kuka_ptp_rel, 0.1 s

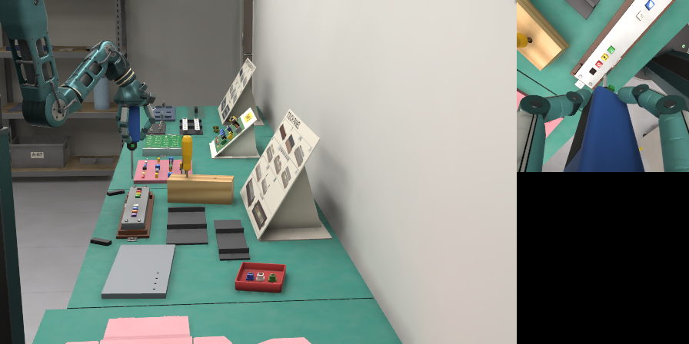R joints -82 4 119 -28 -93 -142, 182 335 206, 0 -1 -100, -82 -57 0, 39, tips 0 -24 151, 25 14 152, -27 16 152. Torso joints 827. Base. Camera 1130 -1434 638, -30 92 -26, 95 31 1

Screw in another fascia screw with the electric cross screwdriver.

PTP_REL {A1 -0.71, A2 1.02, A3 -2.76, A4 1.37, A5 2.55, A6 -1.38}
GRIP(24.4)
